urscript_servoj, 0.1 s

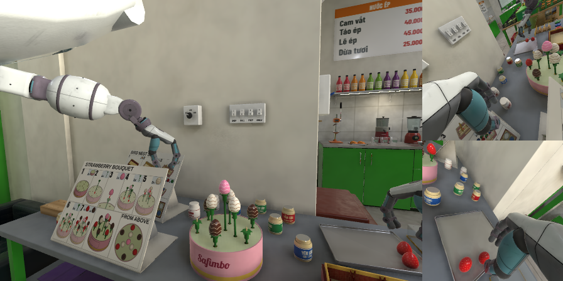R joints 91 58 -103 50 139 -47 -69, 781 -609 92, 0 1 -100, 78 63 1, 44, tips 21 26 153, 34 90 154, 9 90 154. L joints 112 54 -111 103 88 -38 6, 718 188 246, 0 0 -100, -71 70 0, 30, tips 21 -33 153, 34 -84 155, 9 -84 155. Torso joints 536. Base. Camera 34 -296 417, 92 37 -9, 37 -93 -2
servoj([1.5914, 1.0146, -1.7960, 0.8772, 2.4198, -0.8244, -1.2122]) # right
rq_move(160) # right
set_thumb([0.021, 0.026, 0.153]) # right
set_index([0.034, 0.090, 0.154]) # right
set_middle([0.009, 0.090, 0.154]) # right
servoj([1.9581, 0.9415, -1.9303, 1.8003, 1.5327, -0.6688, 0.1021]) # left
rq_move(190) # left
set_thumb([0.021, -0.033, 0.153]) # left
set_index([0.034, -0.084, 0.155]) # left
set_middle([0.009, -0.084, 0.155]) # left
set_torso([0.536])
set_base([0.000, 0.000, 0.0000])

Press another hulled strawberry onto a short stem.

servoj([1.5780, 1.0020, -1.7895, 0.8498, 2.4211, -0.8198, -1.2208]) # right
set_thumb([0.021, 0.025, 0.153]) # right
set_index([0.033, 0.091, 0.154]) # right
set_middle([0.009, 0.090, 0.155]) # right
servoj([1.9582, 0.9426, -1.9302, 1.8016, 1.5328, -0.6687, 0.1022]) # left
rq_move(189) # left
set_index([0.034, -0.083, 0.155]) # left
set_middle([0.009, -0.083, 0.155]) # left
